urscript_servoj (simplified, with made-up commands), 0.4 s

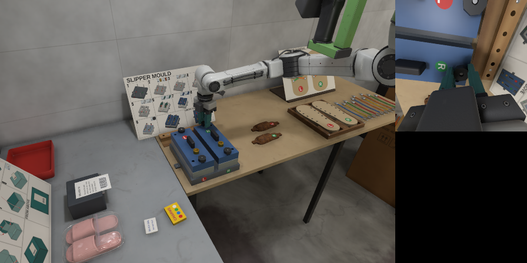R joints -1 71 -95 82 72 -83 -26, 807 360 84, 0 0 -100, 93 37 0, 29. Torso joints 488. Base. Camera -55 762 717, 75 -32 -58, -39 -92 1
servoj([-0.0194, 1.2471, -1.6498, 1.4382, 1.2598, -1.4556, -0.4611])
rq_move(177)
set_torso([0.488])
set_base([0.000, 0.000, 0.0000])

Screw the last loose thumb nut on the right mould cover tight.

servoj([-0.0217, 1.1827, -1.5664, 1.4309, 1.1882, -1.5215, 0.4344])
rq_move(202)
set_torso([0.489])
set_base([0.000, 0.000, -0.0002])
